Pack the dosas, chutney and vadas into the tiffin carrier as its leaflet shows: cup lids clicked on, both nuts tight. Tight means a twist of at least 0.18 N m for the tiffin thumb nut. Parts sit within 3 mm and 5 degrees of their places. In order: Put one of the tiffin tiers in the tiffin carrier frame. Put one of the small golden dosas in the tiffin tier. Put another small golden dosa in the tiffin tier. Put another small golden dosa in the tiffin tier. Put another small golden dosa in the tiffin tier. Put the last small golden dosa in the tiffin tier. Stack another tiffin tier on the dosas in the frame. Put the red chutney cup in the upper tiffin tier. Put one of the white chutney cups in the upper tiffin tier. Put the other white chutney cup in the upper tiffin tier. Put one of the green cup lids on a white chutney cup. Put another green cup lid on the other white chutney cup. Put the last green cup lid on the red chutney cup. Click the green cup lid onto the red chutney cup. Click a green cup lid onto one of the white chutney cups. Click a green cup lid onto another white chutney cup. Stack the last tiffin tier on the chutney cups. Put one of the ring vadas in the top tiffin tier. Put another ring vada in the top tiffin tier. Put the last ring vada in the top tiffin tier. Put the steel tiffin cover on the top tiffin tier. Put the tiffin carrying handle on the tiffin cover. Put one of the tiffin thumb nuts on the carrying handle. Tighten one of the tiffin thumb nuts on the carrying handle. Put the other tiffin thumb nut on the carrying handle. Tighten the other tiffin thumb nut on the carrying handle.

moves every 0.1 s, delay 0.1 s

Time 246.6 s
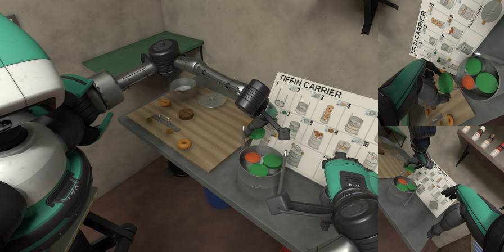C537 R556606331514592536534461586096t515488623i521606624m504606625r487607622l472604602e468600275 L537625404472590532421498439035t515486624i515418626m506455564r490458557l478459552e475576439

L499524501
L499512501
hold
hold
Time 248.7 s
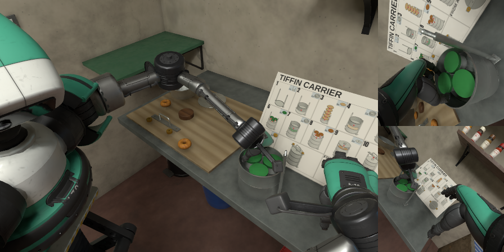C537 R556605331514592536534461586096t515488623i521606624m504606625r487607622l472604602e468600275 L536648404473591532421498439035t515486624i515418626m506455564r490458557l478459552e476586439

Lt500498500i500502500
Lt500501500i500499500
Lt500501500
Lt500502500i501498500
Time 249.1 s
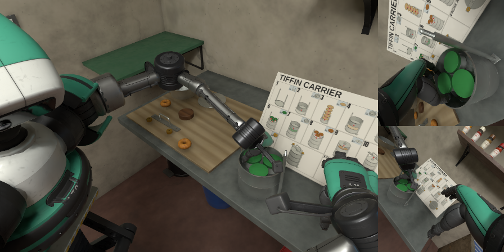C537 R556606331514592536534461586096t515488623i521606624m504606625r487607622l472604602e468600275 L536648404473591532421498439037t515488624i514417626m506455564r490458557l478459552e476586439

Lt500502500i500497500
Lt500503500i500497500
Lt500503500i500499500m500501504r500501502l501502502
Lm500500506r500503504l501502503
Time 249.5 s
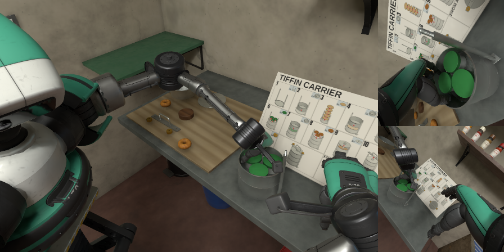C537 R556605331514592536534461586096t515488623i521606624m504606625r487607622l472604602e468600275 L536648404473591532421498439041t515490624i514414626m506455564r490458557l478459552e476586439

Lm500500506r500501506l500501506
Lm500500505r500500505l500501505
Lm500501504r500500502
Lr500500502l500500502
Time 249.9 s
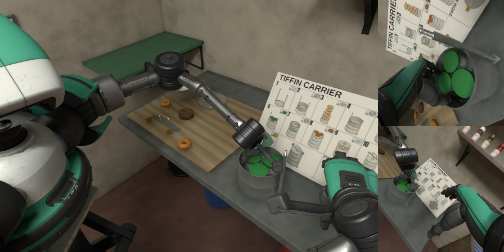C537 R556605331514592536534461586096t515488623i521606624m504606625r487607622l472604602e468600275 L536648404473591532421498439042t515492624i515414626m506456572r490459563l478461558e476586439

L500498500r500500502
L500493500m500500501
L500485500501500499500e499491501
L499473500502502498500r500500501l501500500e498487502
L498463499503503496500e497485503
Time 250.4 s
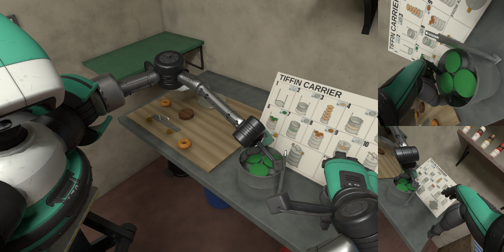C537 R556606331514592536534461586096t515488623i521606624m504606625r487607622l472604602e468600275 L536646404473591532421498439042t515492624i515414626m506457574r490460565l478461559e476584439

L498456498504505494500e495484505
L498454499505506493500e495483504
L498455499506506493500e494484505
L498461499505505494500e495484503
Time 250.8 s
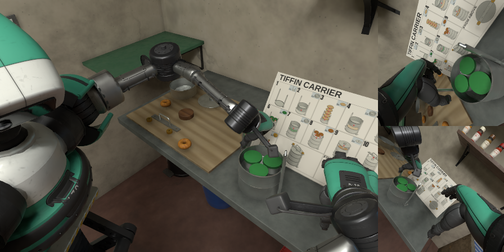C537 R556605331514592536534461586096t515488623i521606624m504606625r487607622l472604602e468600275 L536629404483591539417508445042t515492624i515414626m506457574r490460566l479461559e474578441

L499471499504503496500e497489501
L500481500502502498500
L500491500501501499500
L499497500
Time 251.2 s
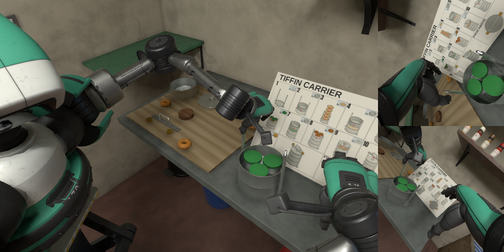C537 R556606331514592536534461586096t515488623i521606624m504606625r487607622l472604602e468600275 L536616404491589544415516450042t515492624i515414626m506457574r490460566l479461559e472573442

hold
hold
Li500499500
Lt515492501i501490499m500500505r500500501
Lt543470494i504470493m498489531r499500517l500502505
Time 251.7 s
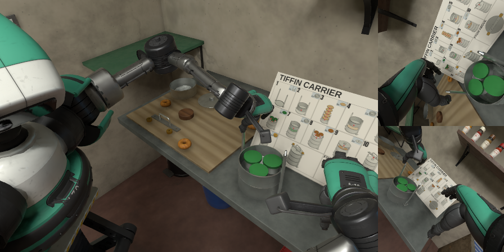C537 R556605331514592536534461586096t515488623i521606624m504606625r487607622l472604602e468600275 L535616404491589545415516450042t515492624i515414626m506457574r490460566l479461559e472573442

Lt554446478i507455482m497446550r496474548l497494528
Lt536430460i508460479m498403528r490422546l488460544
Lt502433455i508473479m500405493r493403514l476426524
Lt485456469r496425483l482428499
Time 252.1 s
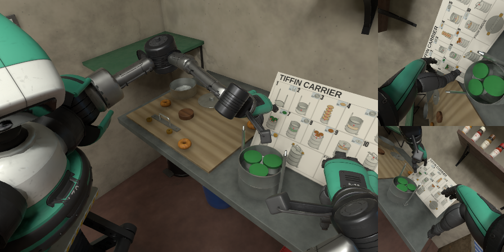C537 R556605331514592536534461586096t515488623i521606624m504606625r487607622l472604602e468600275 L535616404491589545415516450039t573440604i521369610m503403627r486432617l475453591e472573442

Lt488483488i502499499m501488492r501477488l494465490
Lt497501502i497510509m500508506r501497497l501490493
Lt496514511i492536523m499545521r502525514l501503502
Lt487528514i491568524m500587501r504567510l508538511
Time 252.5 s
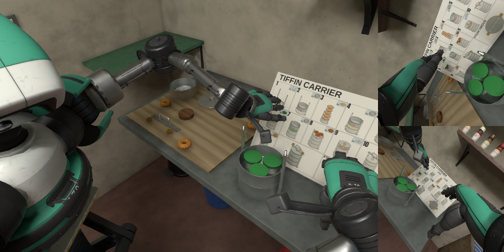C537 R556605331514592536534461586096t515488623i521606624m504606625r487607622l472604602e468600275 L535616404491589545415516450026t562400575i525364605m504354609r483364606l458386594e472573442

Lt474539508i495570512m502589463r506590475l516571491
Lt468541495i500552500m503555454r505566450l516565467
Lt476529492r503527457l519530460
Lt487514495i500507498l506505476
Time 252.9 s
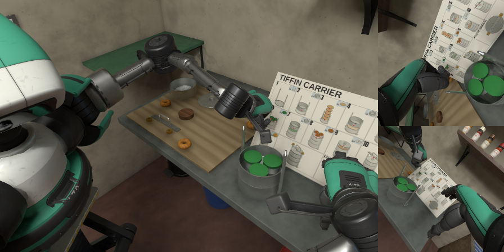C537 R556605331514592536534461586096t515488623i521606624m504606625r487607622l472604602e468600275 L535616404491589545415516450000t536439587i517443627m506454587r489456587l472456585e472573442

Lt493506499i500503499m500501494r501501493l501501491
L500500500t497502499i500503499m500500495l500500496
L500506500r500499497
L499513499501501499500
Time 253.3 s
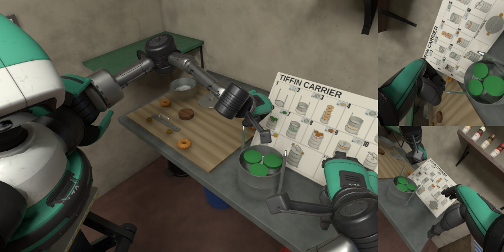C537 R556605331514592536534461586096t515488623i521606624m504606625r487607622l472604602e468600275 L535616404491589545415516450000t522455582i517452625m506457576r490460567l478461561e472573442

L498524499t499500499m500500499
L498532499501502498500
L497537499501502498500
L497534499501502498500e502509499
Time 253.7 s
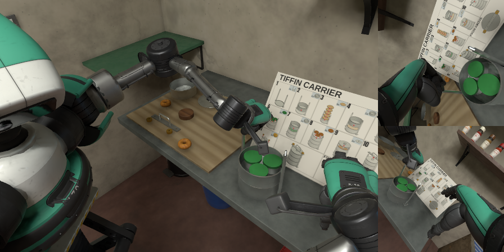C537 R556605331514592536534461586096t515488623i521606624m504606625r487607622l472604602e468600275 L535625404493589546415518451000t521456580i517453624m506457574r490460566l478461560e473577442

L498526499501501499500
L498516499501501499500
L499508500
L500502500
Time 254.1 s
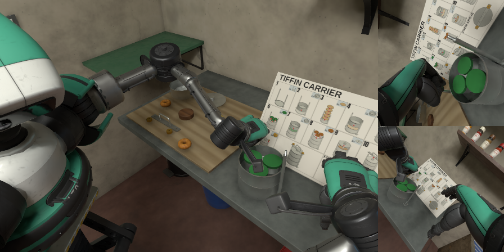C537 R556605331514592536534461586096t515488623i521606624m504606625r487607622l472604602e468599275 L534636403495588548414521453000t521456580i517453624m506457574r490460566l478461560e474580442

L500500500
hold
L499501500
L500506500
L500512500
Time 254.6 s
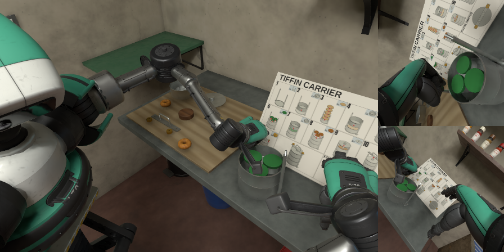C537 R556605331514592536534461586096t515488623i521606624m504606625r487607622l472604602e468600275 L534637403496588548414521454000t521456580i517453624m506457574r490460566l478461560e474580442

L500515500
L500516500
L500515500
L500513500
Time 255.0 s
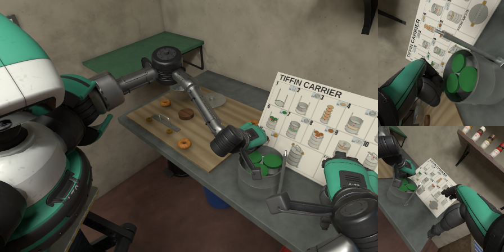C537 R556606331514592536534461586096t515488623i521606624m504606625r487607622l472604602e468600275 L535642403496588548414521454000t521456580i517453624m506457574r490460566l478461560e475583441

L499511500
L500510500
L500508501
L500510500
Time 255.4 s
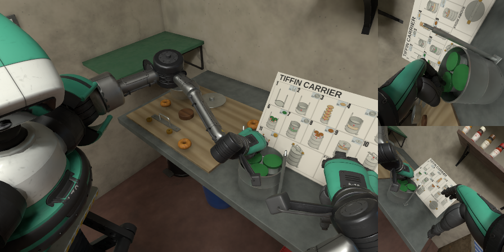C537 R556605331514592536534461586096t515488623i521606624m504606625r487607622l472604602e468599275 L535647403496588548414521454000t521456580i517453624m506457574r490460566l478461560e475585440

L500510501
Li500498501
hold
hold
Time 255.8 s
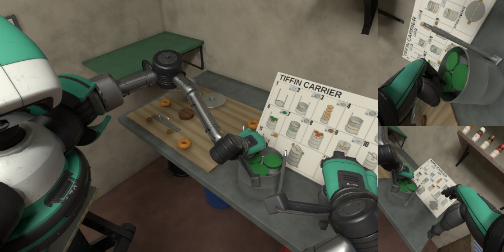C537 R556605331514592536533461586096t515488623i521606624m504606625r487607622l472604602e468600275 L534647403497588548414522454000t521456580i517453624m506457574r490460566l478461560e475585440

hold
L500501501
L501492501499500501500
L504481500498500499500e498490502
L507474498496500497500
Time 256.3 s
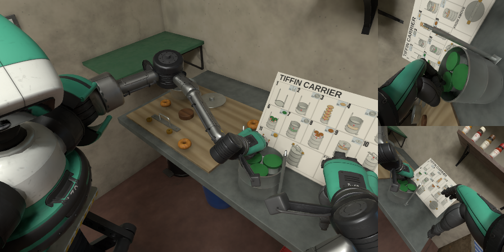C537 R556606331514592536534461586096t515488623i521606624m504606625r487607622l472604602e468600275 L535646403496588548414521454000t521456580i517451625m506457574r490460566l478461560e475585441

L514483494492500493500i500501500
L522496492489499489500
L526506491487499488500
L524508491488500489500
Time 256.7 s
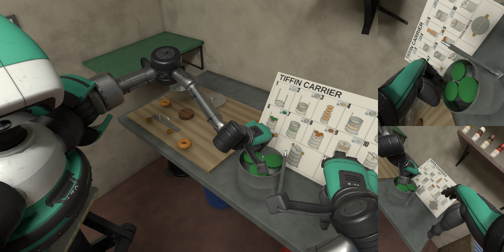C537 R556605331514592536533461586096t515488623i521606624m504606625r487607622l472604602e468600275 L541640401504592539416524451000t521456580i517452625m506457574r490460566l478461560e474583442

L516510494491500492500
L508512496495500495500
L502513499e502503497
L500512500
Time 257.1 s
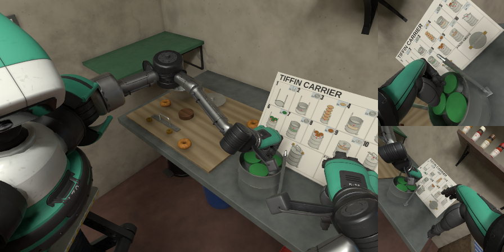C537 R556605331514592536534461586096t515488623i521606624m504606625r487607622l472604602e468600275 L548644398515595527420527447000t521456580i518453624m506457574r490460566l478461560e474586442

L499510500
L499510500
hold
hold
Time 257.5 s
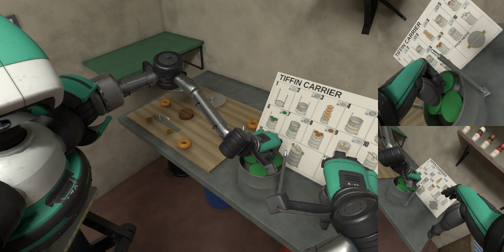C537 R556605331514592536533461586096t515488623i521606624m504606625r487607622l472604602e468600275 L548647398516595527420529447000t521456580i517452624m506457574r490460566l478461560e475586441

hold
hold
hold
L500500501
L498492500
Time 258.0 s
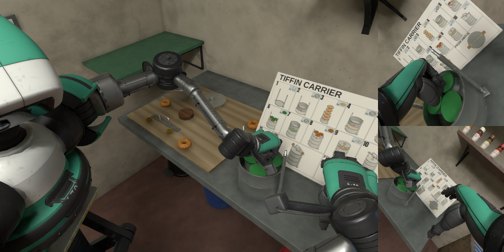C537 R556605331514592536533461586096t515488623i521606624m504606625r487607622l472604602e468600275 L548647398517595527420529447000t521456580i517452625m506457574r490460566l478461560e475587441

L491486494498499499500
L481484487495498497500
L472489482493497496500
L471497482493497495500e499499501
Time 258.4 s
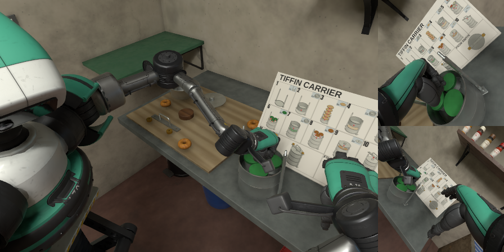C537 R556606331514592536534461586096t515488623i521606624m504606625r487607622l472604602e468600275 L545643395518596524421528445000t521456580i517453624m506457574r490460566l478461560e474586442

L479506486495497496500
L489512492
L495514497
L498513499
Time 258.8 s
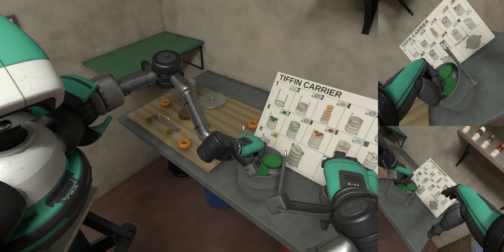C537 R556605331514592536534461586096t515488623i521606624m504606625r487607622l472604602e468600275 L536644389522596518425528440000t521456580i517453624m506457574r490460566l478461560e474586442

L500511500
L500509500
hold
L500509501
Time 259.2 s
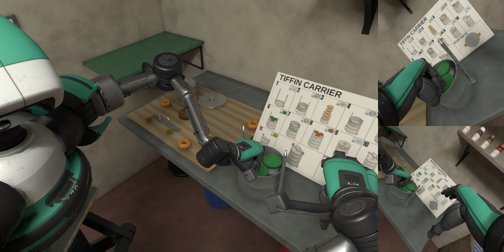C537 R556605331514592536533461586096t515488623i521606624m504606625r487607622l472604602e468600275 L536647389523596518425529440000t521456580i517453624m506457574r490460566l478461560e474588442

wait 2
L500509501i500499500
hold
L500508501i499498501
L500500501i499499500
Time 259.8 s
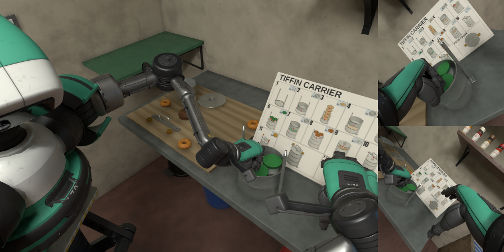C537 R556605331514592536533461586096t515488623i521606624m504606625r487607622l472604602e468600275 L536647389523596518425529440000t521456580i517453624m506457574r490460566l478461560e474588442

L500490500i499498501
L499480495502499499500i499497501
L496474487504498496500i500498501
L492482474509497493500e518493469
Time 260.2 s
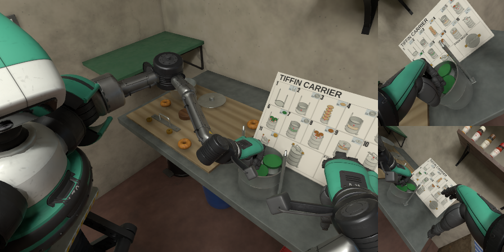C537 R556606331514592536534461586096t515488623i521606624m504606625r487607622l472604602e468600275 L536644388522596518425529440000t521456580i517452625m506457574r490460566l478461560e474587442

L489495464513496491500i500501500e525496451
L489508463515495489500e526487437
L491517470516495489500e521476427
L495525484516494488500e513477427
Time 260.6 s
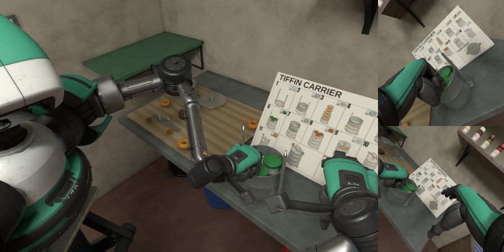C537 R556605331514592536534461586096t515488623i521606624m504606625r487607622l472604602e468600275 L532641377532588534433546442000t521456580i517452625m506457574r490460566l478461560e483584424

L498534495516494488500e506492431
L499539500515494489500e501508433
L499540501515495489500e497522438
L501534501512496491500e495527453
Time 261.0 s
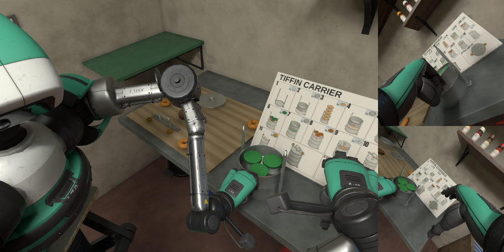C537 R556605331514592536533461586096t515488623i521606624m504606625r487607622l472604602e468599275 L532653373541572556447569451000t521456580i517453624m506457574r490460566l478461560e487580395

L501528502508497494500e495526470
L501521505504499497500e497520488
L501514507e500514500
L501507506500500500500e501507505
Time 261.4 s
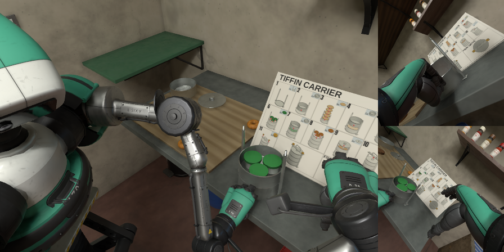C537 R556606331514592536534461586096t515488623i521606624m504606625r487607622l472604602e468600275 L532665375545559567456580459000t521456580i517453624m506457574r490460566l478461560e485590381

hold
L500500500
hold
hold
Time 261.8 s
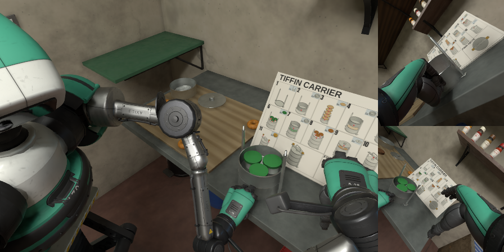C537 R556605331514592536534461586096t515488623i521606624m504606625r487607622l472604602e468600275 L533666376545559567457580459000t521456580i517453624m506457574r490460566l478461560e485592383

L501500503
L502500506
L502500506
L501499505
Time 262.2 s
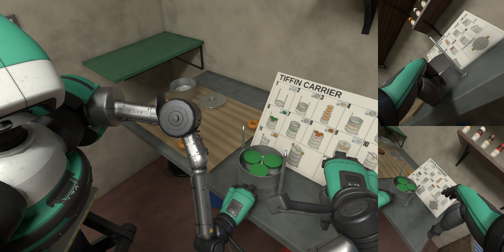C537 R556605331514592536534461586096t515488623i521606624m504606625r487607622l472604602e468600275 L533667377545559567456580459000t521456580i517453624m506457574r490460566l478461560e486592383

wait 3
L500500500
L500500501
hold
hold
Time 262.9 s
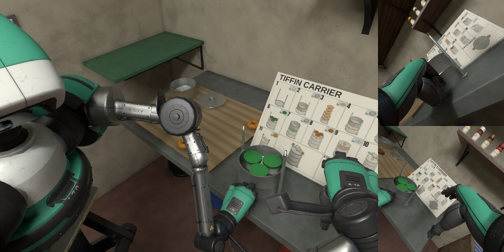C537 R556605331514592536534461586096t515488623i521606624m504606625r487607622l472604602e468600275 L533666379545559567456580459000t521456580i517453624m506457574r490460566l478461560e486591384

hold
L500499501
hold
L500500501
L500500501i500497501
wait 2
L501500501i499496501
L501500502
hold
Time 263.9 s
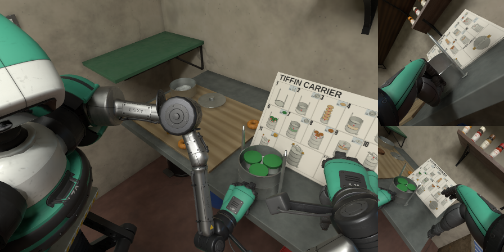C537 R556605331514592536534461586096t515488623i521606624m504606625r487607622l472604602e468600275 L534666379545559567456580459000t521456580i518454624m506457574r490460566l478461560e486591385

hold
hold
L498496494i499495502
L495490487i499494502
L494479486496502503500i499497501
